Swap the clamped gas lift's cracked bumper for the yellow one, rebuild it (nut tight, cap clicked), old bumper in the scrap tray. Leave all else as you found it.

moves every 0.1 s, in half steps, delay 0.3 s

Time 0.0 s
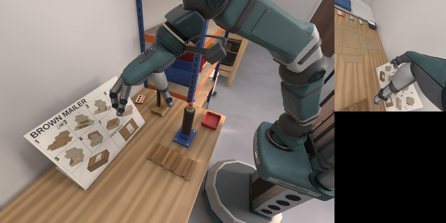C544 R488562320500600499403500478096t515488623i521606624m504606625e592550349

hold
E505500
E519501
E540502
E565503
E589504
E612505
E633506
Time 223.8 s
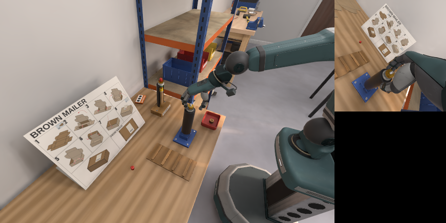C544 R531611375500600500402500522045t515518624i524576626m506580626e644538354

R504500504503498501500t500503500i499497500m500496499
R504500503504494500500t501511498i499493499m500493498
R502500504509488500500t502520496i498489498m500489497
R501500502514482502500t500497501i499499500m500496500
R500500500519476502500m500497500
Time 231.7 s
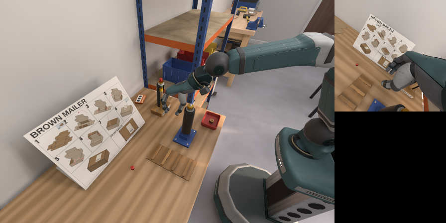C544 R503609360491598481406498535029t515525624i523569626m506569625e620546354

R430580450511478499500
R429580448511478499500
R430580450509480500500
R432580449508480498500
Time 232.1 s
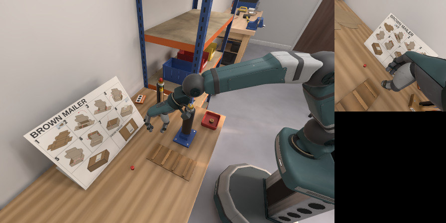C544 R488626349496599488402498518030t515525624i523569626m506570625e603559351

R433578451510480497500
R436574452509480500500
R451558464507486501500
R468536476504490500500
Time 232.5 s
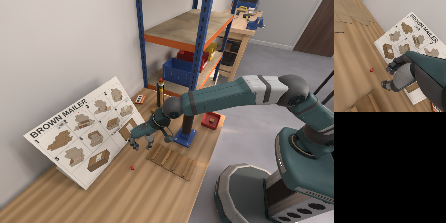C544 R473642339500600495400500503030t515524624i523569626m506570625e588578347

R484516490
R494506496
hold
hold
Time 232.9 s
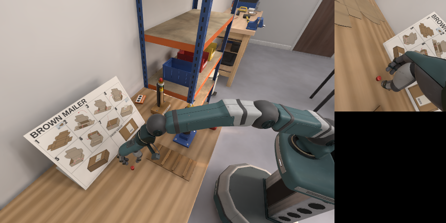C544 R464653332501600500400501493030t515524624i523569626m506570625e580596345

R500512500
R502528499
R502540499
R502544499
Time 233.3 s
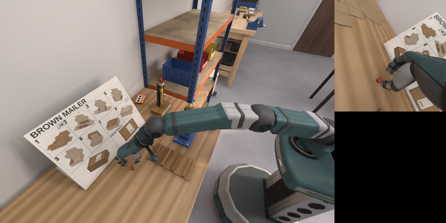C544 R464654332500600500400500493030t515524624i523569626m506570625e580596344

R500536500
R500524500
R500512500
hold
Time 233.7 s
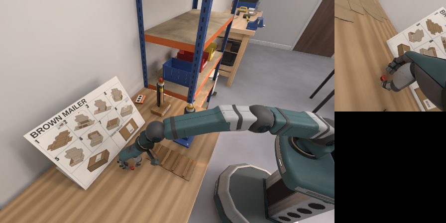C544 R464662332500600500400500493030t515524624i523569626m506570625e580598344

hold
Rt500505500i500494500m500495500
hold
Rt500505500i500494500m500495500
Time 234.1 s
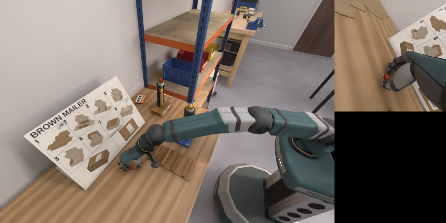C544 R464664332500600500400500493030t515524624i523569626m506570625e580598344

Rt500504500i500493500m500495500
Rt500504500i500493500m500495500
Rt500504500i500493499m500495500
Rt500504500i500493499m500495500
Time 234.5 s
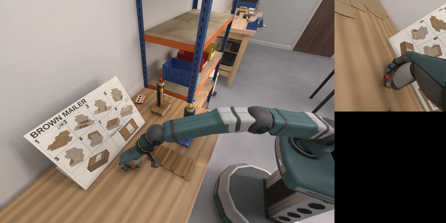C544 R464664332500600500400500493018t515530624i524562626m506563625e580598344

Rt500499500i500498499m500495500
Rt500499500m500495500
Rt500505499i499497499m500499499
Rt501511497i499495499m500499498
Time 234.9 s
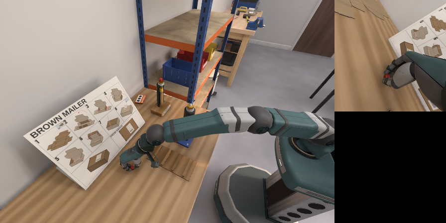C544 R464664332500600500400500493010t515532625i524556626m506557626e580598344

Rt501513497i499495499m500498498
Rt501511497i499495498
Rm500496498
Ri499494498
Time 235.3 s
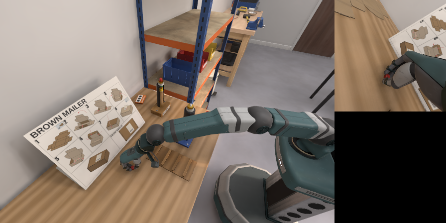C544 R464664332500600500400500493008t515534624i524556626m506557625e580598344

hold
Rt501510497
R500498500t501511497m500495498
R500490500
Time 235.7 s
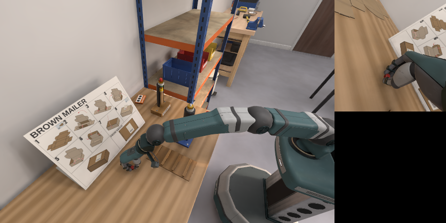C544 R464664332500600500400500493007t515534624i524555625m506557625e580598344

R500478500
R504458503
R510442506t501512496i498494498
R528434520500502500500
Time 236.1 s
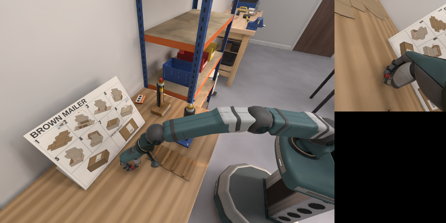C544 R464662332500600500400500493007t515534624i524555626m507557625e580598344

R546432535500504500500
R563428545500506500500t501512496i498492497m499494497
R569426548500508500500
R570424550500508500500
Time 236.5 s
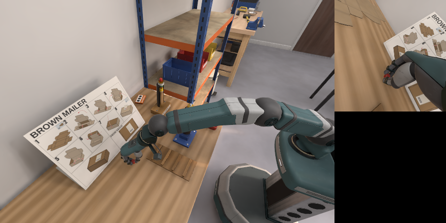C544 R469649336500600500400500494007t515535624i524556626m507557625e585583346

R570424550500508500500
R569424548499508498500
R570424550501508497500
R570424550501508497500
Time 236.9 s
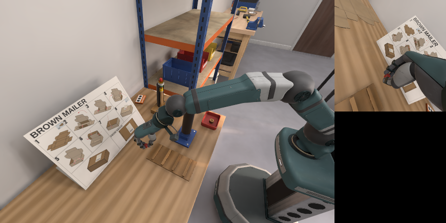C544 R486632347499600500400499501007t515534624i524555626m506557625e600562350

R571424552499508498500
R568422551499510498500
R569424553499510498500
R571428554500510500500
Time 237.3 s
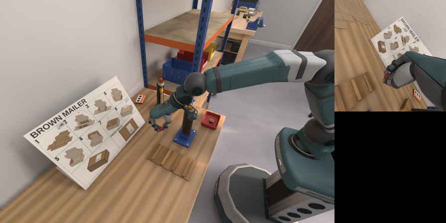C544 R499618356499600500400499506007t515534624i524555626m506557625e615550353

R575436556502512499500
R579452559501512497500
R579472559501514497500
R562490548499512498500
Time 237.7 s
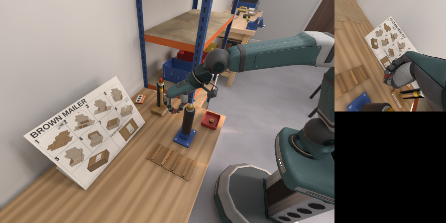C544 R514603367499600500401499514007t515534624i524555626m506557625e631541355

R541502533499508498500
R520506517
R507502510
R502500504500500500500
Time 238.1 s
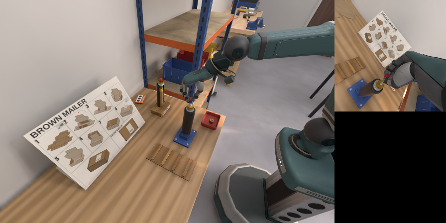C544 R527599376499600500402500522007t515534624i524555626m506557625e642538355

hold
hold
R498512501497504499500
R498524501494506496500
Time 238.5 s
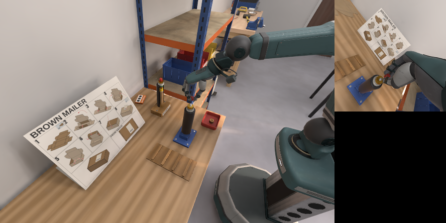C544 R528600377500600500403500523007t515534624i524555626m506557625e643538355

R498530501494506496500
R498528501496506496500
R500524500
R500518500t500510497i499494498m500496499
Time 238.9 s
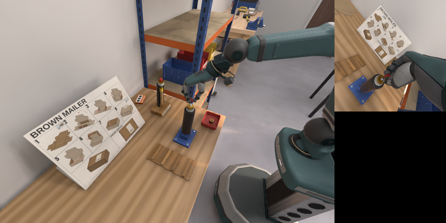C544 R527604377501600497403502526007t515534624i524555626m506557625e641538355

R500510500t500503499i500498499m500499499
Rt500499500i500501500m500501500
Rt500497500i500504500m500503500
Rt500495500i500505500m500505500
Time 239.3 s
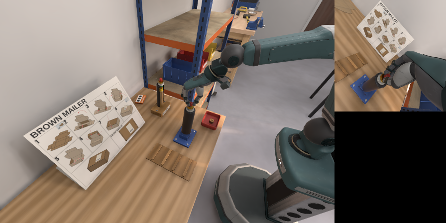C544 R527608377503600496404504527007t515534624i524555626m506557625e640539355

Rt500492500i499511500m500509500
Rt500496500i500508500m500506500
hold
Ri500501500
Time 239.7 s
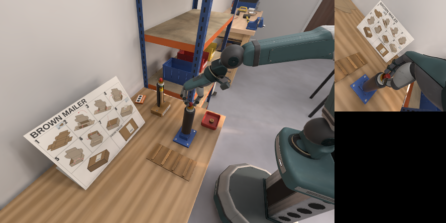C544 R527608377503600496404504527019t515528624i524562626m506563625e640539355

Rm501501500
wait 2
R502492499504498503500
R502482499504494504500
R501478497506492504500
R501480497505492502500
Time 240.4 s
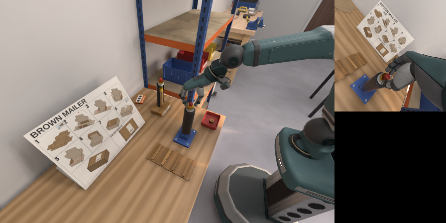C544 R527608377502600496404504527025t515527624i524567625m507567625e640538355

R500488500
hold
hold
R500500500t500505500i500495500m500496500
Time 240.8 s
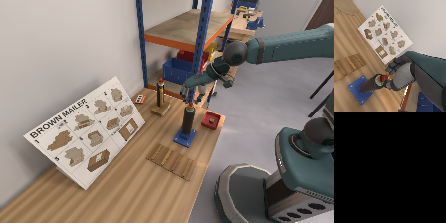C544 R528604377500600500403500522025t515527624i524567625m507567625e642538355

hold
Rt500505500i500494500m500496500
Rt500504500i500494500m500496500
R500500500501500502500t500504500i500494500m500496500
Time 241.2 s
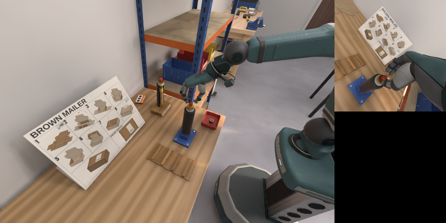C544 R528603377500600500403500522018t515530624i524563626m507564625e642538355

Rt500504500i500494500m500496500
R500500500500500500500t500504500i500494500m500496500
Rt500504500i500494499m500496500
Rt500504500i500496499m500495500
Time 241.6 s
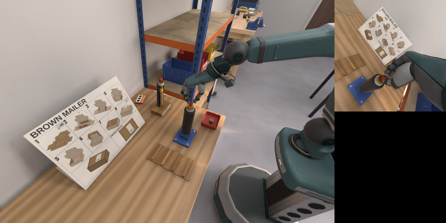C544 R528603377499600500402499522008t515535624i524556626m507559625e642538355

Rt500504500m500495500
Rt500505500m500495500
R500504500t500505498i499497499m499498499
R500508500t501511496i498494498m499496498
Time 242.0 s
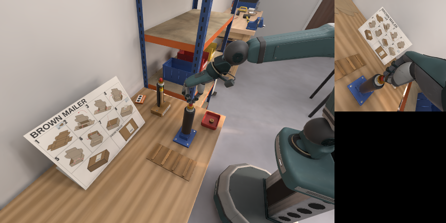C544 R528603377500600500402500522000t515540625i524551625m507553625e642538355

R500514500t501512495m499496497
R500516500t500503500i499498500m500499500
R500520500t501506498i499496499m500499500
R500526500t501507498
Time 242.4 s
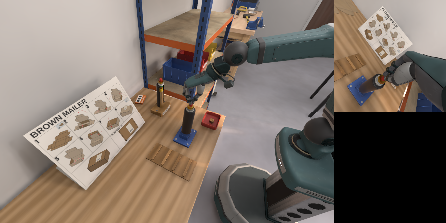C544 R528605377500600500402500522000t515543624i524550625m506550624e642538355

R500528500t501509497m500499500
R498530501i499495498m500499500
R498530501t502510496
Rt502511496i498494498m500499500
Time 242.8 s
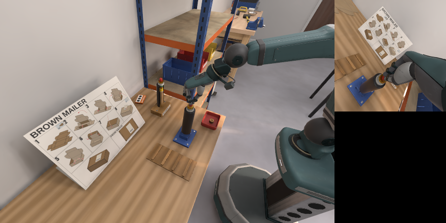C544 R528605377499600500403499522000t515542624i524549625m506548623e642538355

Rt502512496i498494498m500498500
Rt502513495i497493497
Rt502514494m500497499
Rt502516494i497492497
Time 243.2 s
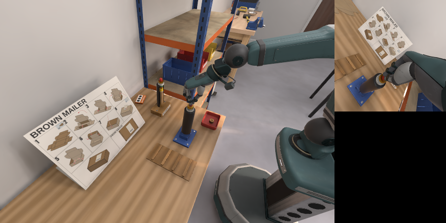C544 R528605377498600500403498522000t515542624i524549625m506548622e642538355

R498528501t502515494i498492497
R498518501t502504498i500502500m500506502
R498504501t501483501i502520502m501523504
R502480499t500468501i501532501m501534503
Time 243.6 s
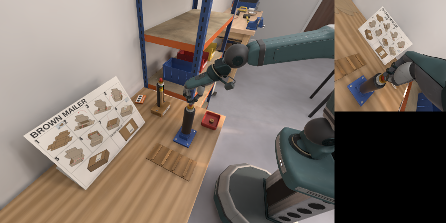C544 R528605377499600500403499522000t514542624i523548625m506548622e642538355

R509454500t500465501i502531499m500532503
R527438496t500479500i499520498m500519500
R545438491t500493500m500506500
R555442488t500499500i499503500m500501500
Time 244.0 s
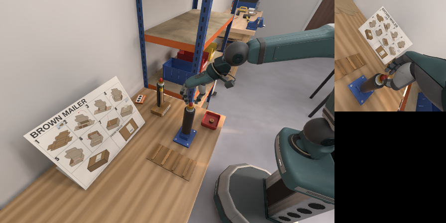C544 R528601377500600500403500522047t515516625i525576627m507579626e643538354

R555446488m500499500
R543460492
R527474496
R513488498
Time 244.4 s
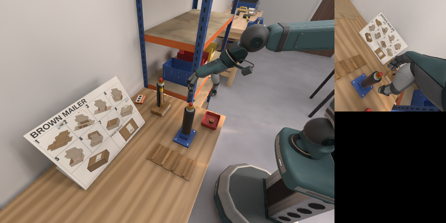C544 R539589375499600500403499522061t515509625i524585626m506585625e655536352

R502496499
hold
hold
hold
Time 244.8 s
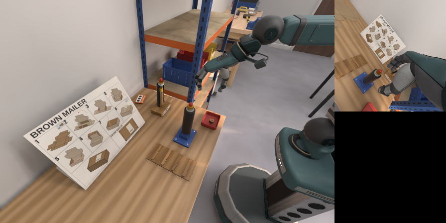C544 R543585374500600500403500522061t515509625i524585626m506585625e658536351

hold
hold
hold
hold
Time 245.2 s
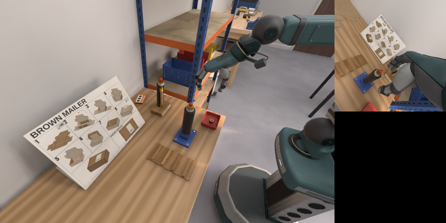C544 R542585374500600500403500522061t515509625i524585626m506585625e658536351

hold
hold
hold
hold
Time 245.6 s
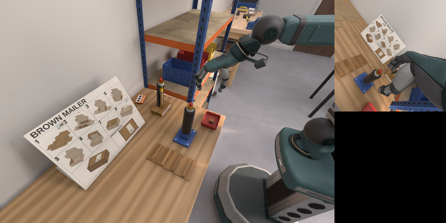C544 R542585374500600500403500522061t515509625i524585626m506585625e658536351

done
